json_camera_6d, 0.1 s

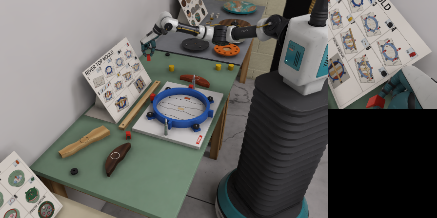R -90 -315 1710, 1 79 61, -99 8 -9, 6, tips 15 31 124, 15 60 125, 7 45 63, -10 43 56, -22 42 51. Base. Camera 970, -1 -79 -61
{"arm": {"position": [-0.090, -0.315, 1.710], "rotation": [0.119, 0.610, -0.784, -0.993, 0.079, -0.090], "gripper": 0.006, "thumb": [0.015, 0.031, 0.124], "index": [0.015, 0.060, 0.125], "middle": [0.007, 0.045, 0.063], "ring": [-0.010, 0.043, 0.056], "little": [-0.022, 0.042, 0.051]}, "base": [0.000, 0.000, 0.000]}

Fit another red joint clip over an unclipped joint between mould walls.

{"arm": {"position": [-0.090, -0.316, 1.711], "rotation": [0.119, 0.609, -0.784, -0.993, 0.078, -0.090], "gripper": 0.000, "thumb": [0.017, 0.051, 0.117], "index": [0.019, 0.040, 0.117], "middle": [0.007, 0.045, 0.063], "ring": [-0.010, 0.043, 0.055], "little": [-0.022, 0.042, 0.051]}, "base": [0.024, 0.044, -0.032]}
